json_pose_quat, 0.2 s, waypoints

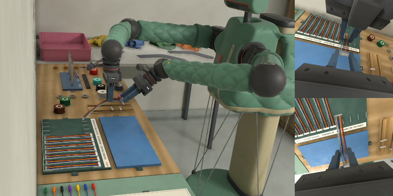R 796 250 948, 0 0 -100, 0 -100 0, 24. L 730 250 946, 77 -3 -64, 1 -100 5, 32. Base. Camera 1077 1688 1545, -28 -89 -37, -96 26 9
{"right": {"position": [0.796, 0.250, 0.948], "rotation": [0.002, 1.000, 0.000, -0.002], "gripper": 0.024}, "left": {"position": [0.730, 0.250, 0.946], "rotation": [0.021, 0.905, 0.013, 0.424], "gripper": 0.032}, "base": [0.000, 0.000, 0.000]}

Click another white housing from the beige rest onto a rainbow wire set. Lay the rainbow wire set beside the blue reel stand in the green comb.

{"right": {"position": [0.796, 0.250, 0.947], "rotation": [0.001, 1.000, -0.002, -0.002], "gripper": 0.001}, "left": {"position": [0.734, 0.251, 0.945], "rotation": [0.016, 0.906, 0.010, 0.423], "gripper": 0.000}}
